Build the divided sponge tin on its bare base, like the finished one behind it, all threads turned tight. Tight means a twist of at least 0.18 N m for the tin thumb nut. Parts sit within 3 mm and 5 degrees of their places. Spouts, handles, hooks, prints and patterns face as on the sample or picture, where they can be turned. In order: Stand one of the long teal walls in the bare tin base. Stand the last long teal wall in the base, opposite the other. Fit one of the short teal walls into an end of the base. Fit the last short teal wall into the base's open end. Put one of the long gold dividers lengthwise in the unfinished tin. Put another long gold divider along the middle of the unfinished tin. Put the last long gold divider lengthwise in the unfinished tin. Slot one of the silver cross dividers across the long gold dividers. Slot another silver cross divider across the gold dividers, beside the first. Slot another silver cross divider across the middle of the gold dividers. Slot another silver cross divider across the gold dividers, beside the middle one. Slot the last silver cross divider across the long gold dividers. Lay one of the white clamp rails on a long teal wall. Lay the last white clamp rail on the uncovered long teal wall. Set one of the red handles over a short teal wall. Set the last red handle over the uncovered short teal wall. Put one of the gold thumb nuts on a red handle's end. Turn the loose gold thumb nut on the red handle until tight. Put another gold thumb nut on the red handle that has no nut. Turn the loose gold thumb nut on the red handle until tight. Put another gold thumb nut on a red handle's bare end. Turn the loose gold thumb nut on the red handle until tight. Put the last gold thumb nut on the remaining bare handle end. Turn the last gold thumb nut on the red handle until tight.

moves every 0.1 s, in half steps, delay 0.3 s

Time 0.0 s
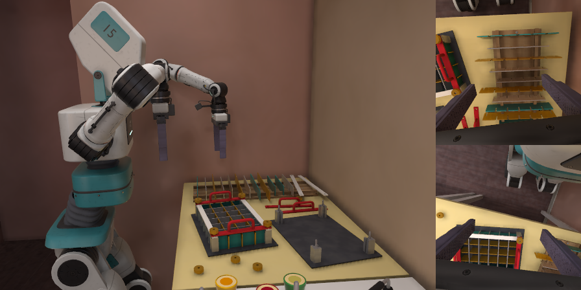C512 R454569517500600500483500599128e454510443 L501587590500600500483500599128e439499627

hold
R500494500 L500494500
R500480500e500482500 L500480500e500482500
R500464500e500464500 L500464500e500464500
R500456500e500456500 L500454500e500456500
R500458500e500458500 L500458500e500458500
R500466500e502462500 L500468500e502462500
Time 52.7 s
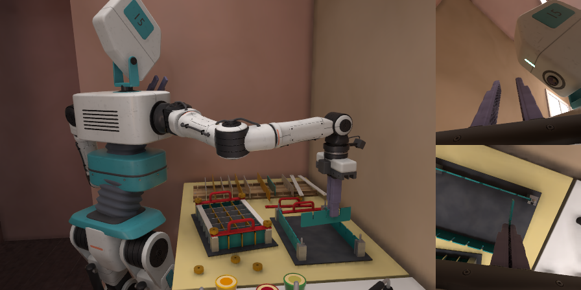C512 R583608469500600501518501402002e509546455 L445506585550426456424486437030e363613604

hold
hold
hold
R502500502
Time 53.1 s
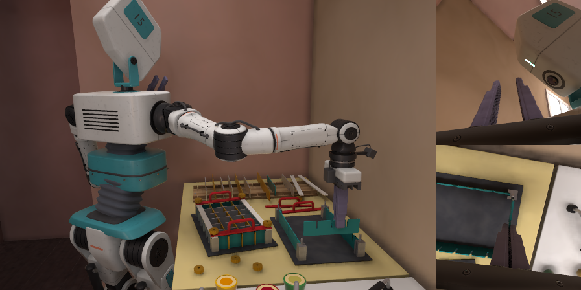C512 R583611464500600500507500400002e509546454 L445506585550426456424486436030e362612604

R502502502
R502506502502498500500
R500508500
R500510500
R500510500
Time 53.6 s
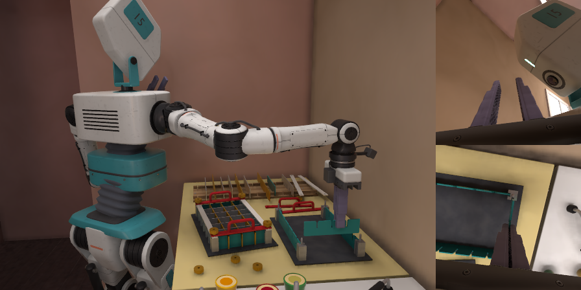C512 R584611464500600500508500400002e509547455 L445506585550425456424486436030e362612604

R500510500
R500510500
R500510500
R500510500
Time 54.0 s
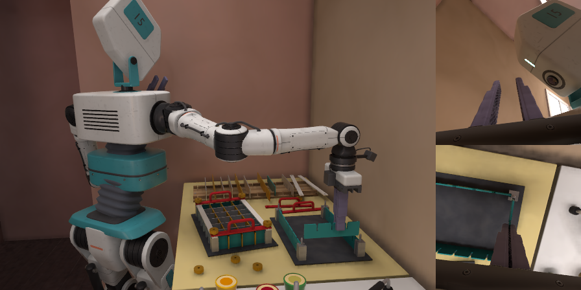C512 R584613464500600501508501400002e509547455 L445506585550426456424486437030e363612604

R500510500
R500512500
R500512500
R500510500
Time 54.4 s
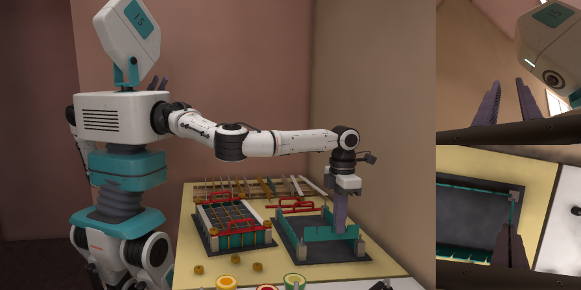C512 R584616464500600500508500400002e509547455 L445506585550426456424486436030e363612604

R500510500
R500510500
R500510502500500500500
R500510502
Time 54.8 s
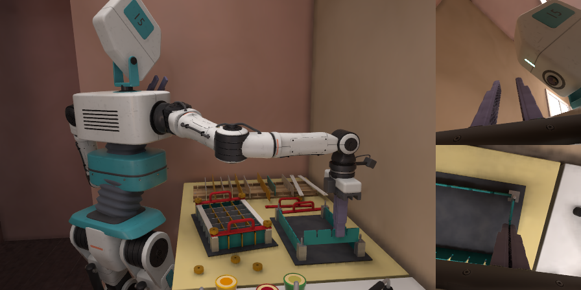C512 R584618464500600500508500400002e509548455 L445506585550426456424486437030e363612604

R500510502
R500510502
R500510502
R500510502
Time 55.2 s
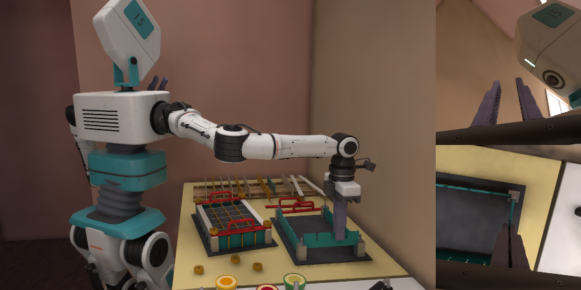C512 R584621464500600500508500400002e509548455 L445506585550426456424486437030e362612604

R500512502e500512502
R502512502
R502510500
R500510500
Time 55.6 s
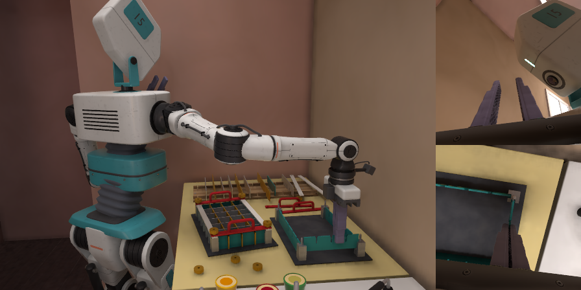C512 R583623464500600500508500400002e509550455 L445506585550426456424486437030e363612604

R500510500
R500510500
R500510502
R500510502
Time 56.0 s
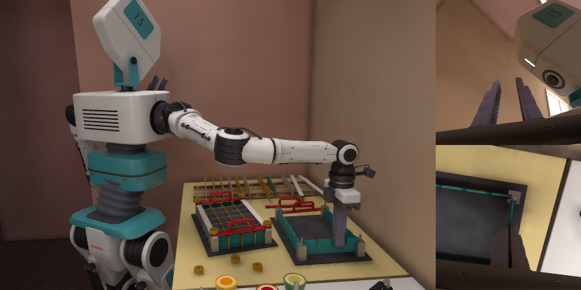C512 R584626464500600500508500400002e509550455 L445506585550426456424486436030e362612604

R500508502
R500504500
hold
hold
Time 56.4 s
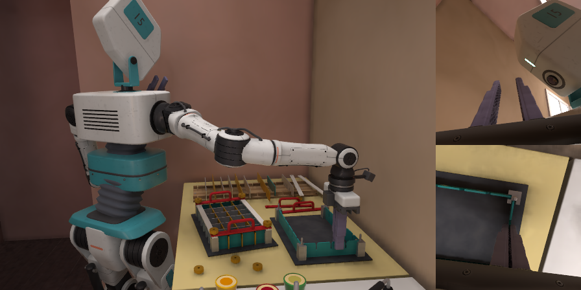C512 R584628464500600500508500400002e509551456 L445506585550426456424486436030e362612604

R500500500500500500518
hold
hold
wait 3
R500490500
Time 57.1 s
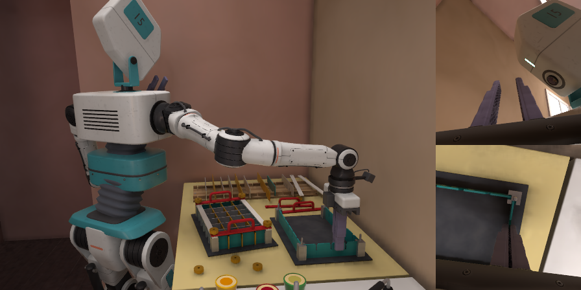C512 R584628464500600500508500400020e509551456 L445506585550425456424486436030e362612604

R500470500
R497454514500494500500
R492446539500482500500e493488494
R488452567500474500500e496492497
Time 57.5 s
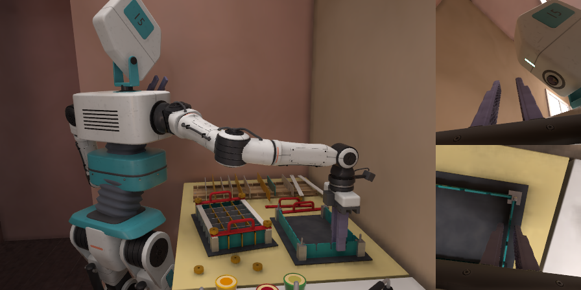C512 R584625464500600500508500400020e509550455 L445506585550426456424486436030e362612604

R485466587500470500500e507496504
R482480598500470502500e514498509
R481490604502470502500
R481494604502470500500
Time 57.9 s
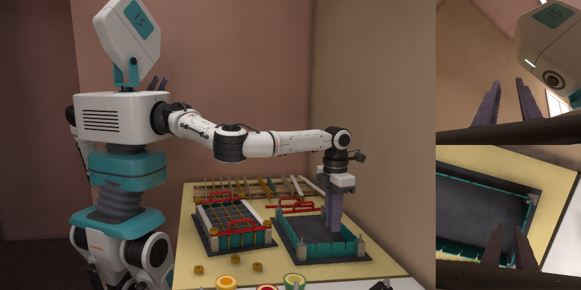C512 R581615477501600500525500403020e509548455 L445506585550425456424486437030e363613604

R481496604500470500500
R481500604500470500500e534500525
R481502604502470502500
R481500602502470502500
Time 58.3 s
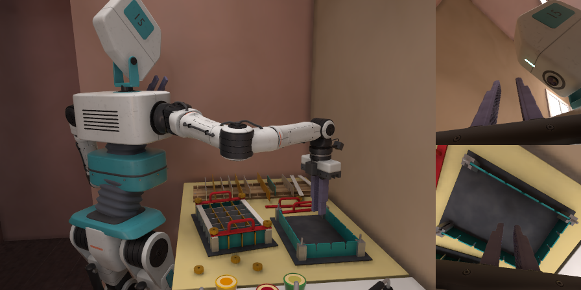C512 R577613500501600500546499411020e514546458 L445506585550425456424486437030e363613604

R481500602502470500500
R481498604502470500500
R481500604500470500500
R481500604500470500500
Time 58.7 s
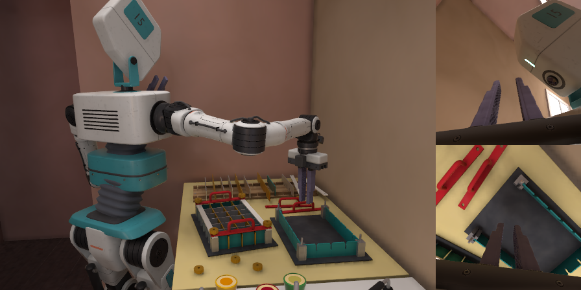C512 R573614523500600500566500424020e523545466 L445506585550425456424486436030e363612604

R481500602502470500500
R481500602502470500500
R481500602502470500500
R481500604502470500500
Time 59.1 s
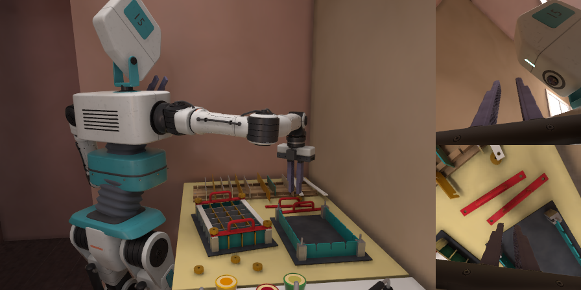C512 R568613548500600500583500444020e534541479 L445506585550425456424486436030e363612604

R481500604500470500500
R481500602500470500500e526484591
R481500604502468500500e520480592
R483502605502470498500
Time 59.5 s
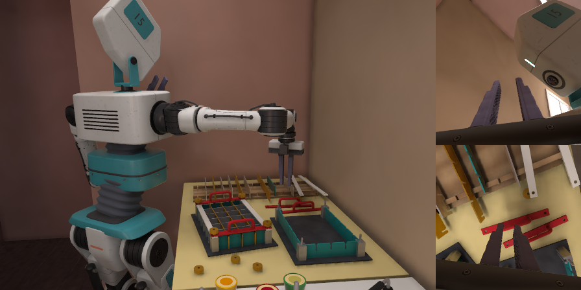C512 R564614568500600500592500462020e543538497 L445506585550425456424486436030e363612604

R481504602500470498500
R482506600502470500500
R483510593502470500500
R487516573500472500500
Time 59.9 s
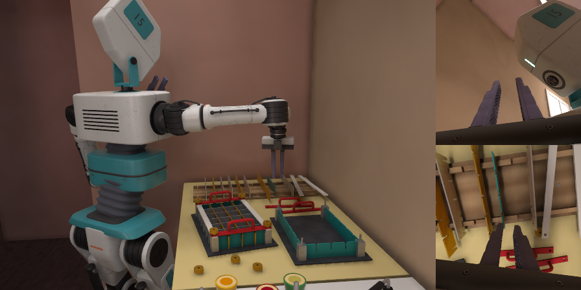C512 R560614591500600499599500484020e546535518 L445506585550425456424486437030e363613604

R491524545500478500500
R496520522502486498500
R500510508
R500502502
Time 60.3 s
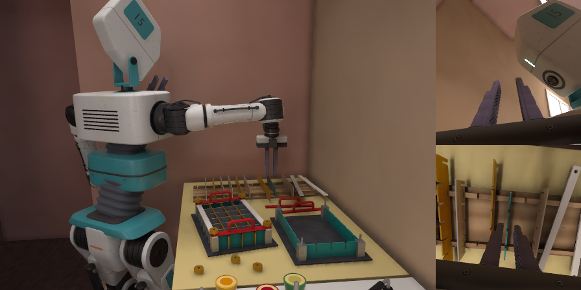C512 R557618607499600499600501505020e545536535 L445506585550425456424486436030e363613604

hold
hold
R500510498
R500522498500502500500
R500532498
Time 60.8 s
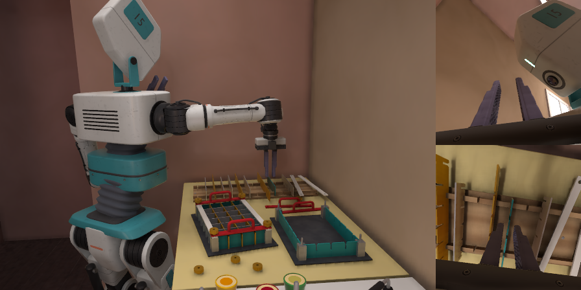C512 R557619608500600500600500507020e545537535 L445506585550425456424486436030e363613604

R500534500
R500526500
R500516500
hold
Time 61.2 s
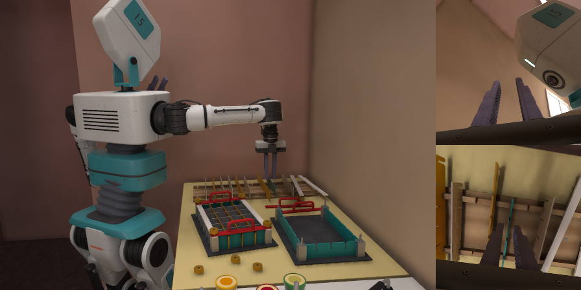C512 R557624607500600500600500506020e545539536 L445506585550426456424486436030e363612604

R500502500
R500502500500500500480
hold
hold
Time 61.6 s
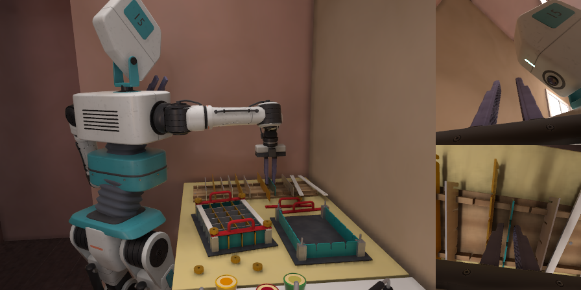C512 R557627608500600500600500506020e545540536 L445506585550426456424486436030e363612604

hold
hold
hold
hold
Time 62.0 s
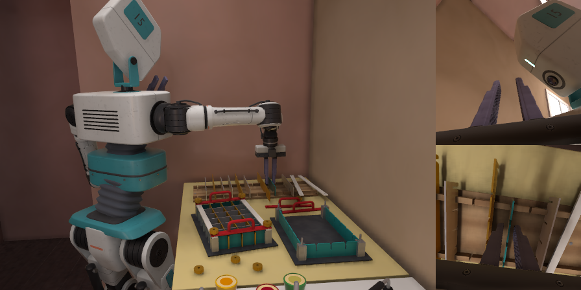C512 R557627608500600500600500506013e545540536 L445506585550426456424486436030e363612604

hold
R500478500
R500456500
R500438498500506500500
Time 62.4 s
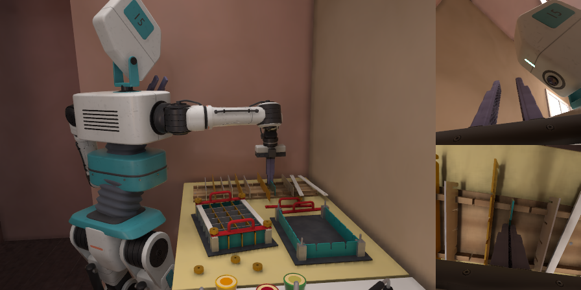C512 R557627607500600500600500506002e545540536 L445506585550426456424486437030e363613604

R501430496500512500500
R506430483500522500500
R509440465500532502500
R513460447500536502500e504482450
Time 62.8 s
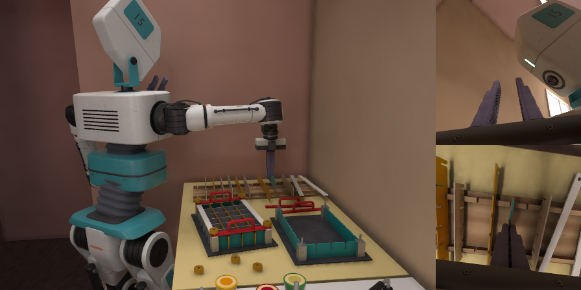C512 R557615607500600500600500502002e545536534 L445506585550425456424486437030e363612604

R517480434500536500500
R521492427500536500500
R521498425498536502500
R519500426498536502500
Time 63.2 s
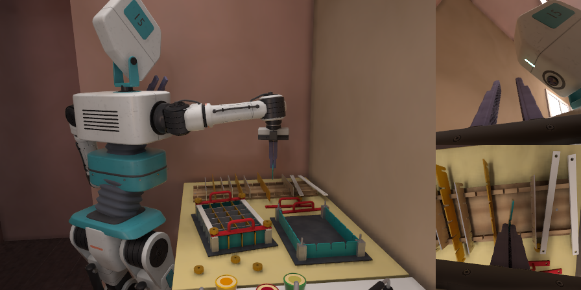C512 R560606597500600501597500476002e546533522 L445506585550425456424486437030e363613604

R519500426498538500500
R519500426500538500500
R519500426500536500500
R521500427500536500500
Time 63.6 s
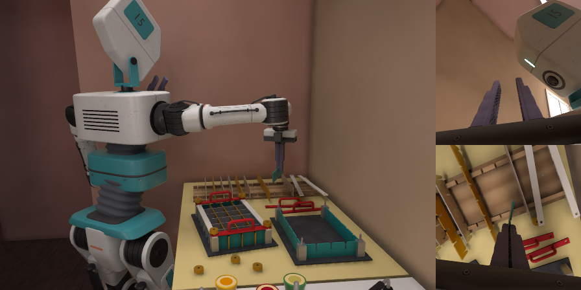C512 R565606578500600500585500447002e545535507 L445506585550426456424486437030e363613605

R521500427498536500500
R519500426498536500500
R519500426500536500500
R521502427500538500500
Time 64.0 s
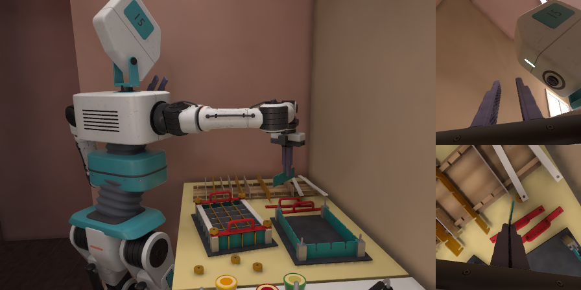C512 R569606564500600501569500428002e541538494 L445506585550426456424486437030e363613605

R521502427500538502500
R519504426498536502500
R519504426498536500500
R521506427498536500500
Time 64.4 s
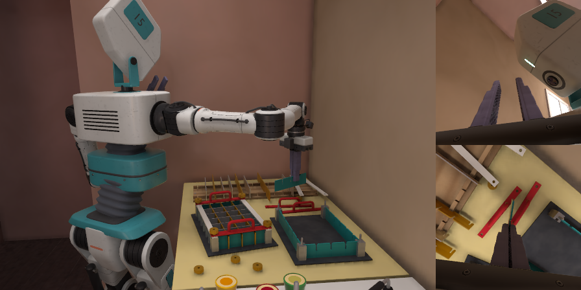C512 R573606548500600501546501411002e536541482 L445506585550426456424486437030e363613604

R518510430500536500500e474516466
R515518448500532500500e480516476
R509520465500526500500
R506514483498516500500
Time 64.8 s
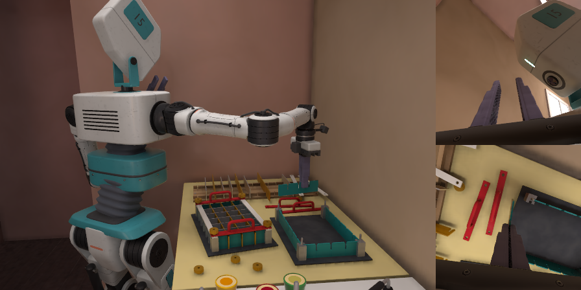C512 R578608532500600500520501402002e530543473 L445506585550426456424486437030e363613604

hold
hold
hold
R498500502
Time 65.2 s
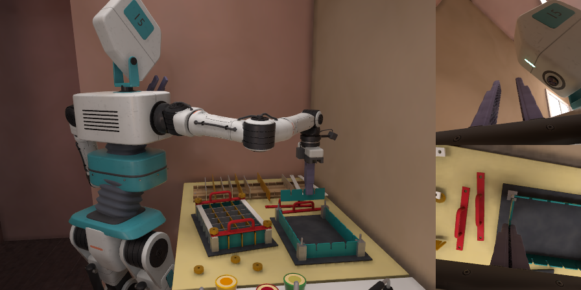C512 R579611527500600500507500400002e529545471 L445506585550426456424486436030e363613605

R498502502
R498506502
R498508500
R498510500
R500510500
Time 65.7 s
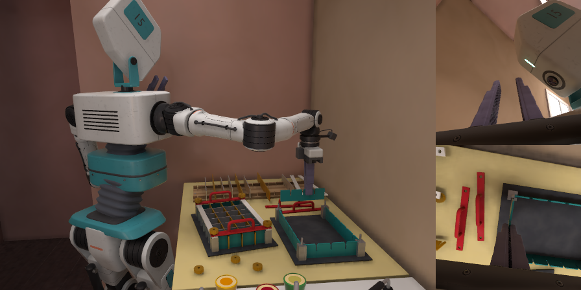C512 R579611527500600500508500400002e529545471 L445506585550426456424486436030e363613604

R500512500
R500512500
R500510500
R500510500
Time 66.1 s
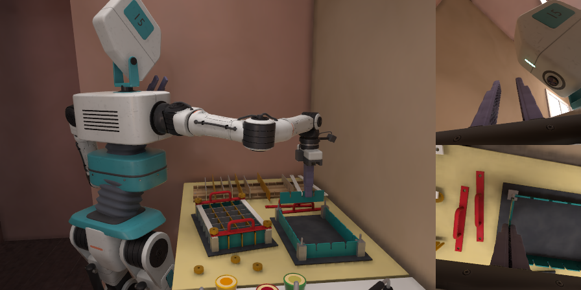C512 R578613527500600500508500400002e528544471 L445506585550426456424486437030e363613604

R500510500
R500510500
R500510502
R500512502
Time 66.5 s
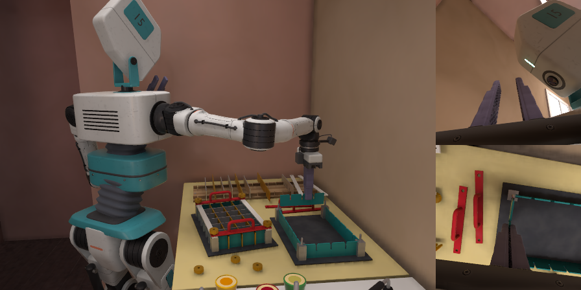C512 R578616527500600500508500400002e528544471 L445506585550425456424486437030e363613604

R500512500
R500510500
R500510500
R500510500
